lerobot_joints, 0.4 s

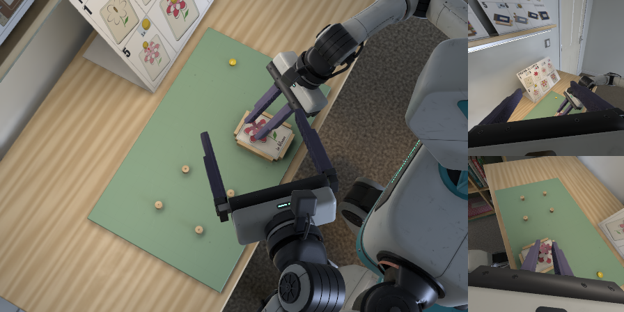R joints 61 31 -61 120 -115 77 13, 425 26 78, 24 54 -80, 91 -41 0, 30. L joints 88 66 -19 134 -78 82 38, 360 159 438, 71 -60 -38, -64 -77 2, 128. Torso joints 299. Camera 222 424 1235, 17 -26 -95, -81 -58 2
{"right_j1.pos": 60.5, "right_j2.pos": 30.9, "right_j3.pos": -61.4, "right_j4.pos": 120.4, "right_j5.pos": -115.2, "right_j6.pos": 76.9, "right_j7.pos": 13.1, "right_grip.pos": 24, "left_j1.pos": 88.5, "left_j2.pos": 65.6, "left_j3.pos": -18.9, "left_j4.pos": 134.1, "left_j5.pos": -77.8, "left_j6.pos": 82.2, "left_j7.pos": 38.2, "left_grip.pos": 100, "t1.pos": 299.3}

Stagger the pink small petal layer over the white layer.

{"right_j1.pos": 58.4, "right_j2.pos": 33.0, "right_j3.pos": -62.0, "right_j4.pos": 120.0, "right_j5.pos": -115.4, "right_j6.pos": 74.8, "right_j7.pos": 9.9, "right_grip.pos": 21, "left_j1.pos": 88.6, "left_j2.pos": 65.5, "left_j3.pos": -19.0, "left_j4.pos": 134.1, "left_j5.pos": -77.9, "left_j6.pos": 82.3, "left_j7.pos": 38.3, "left_grip.pos": 100, "t1.pos": 299.3}
